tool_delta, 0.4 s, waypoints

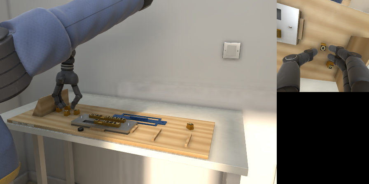R -354 377 1163, -6 100 -1, -98 -6 18, 32, tips 0 -28 177, 15 27 179, -15 26 178. Base. Camera 447, 0 26 97, 100 -1 0

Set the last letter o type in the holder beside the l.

R501506500502505418501t500500500i500500500m500500500 B500500500
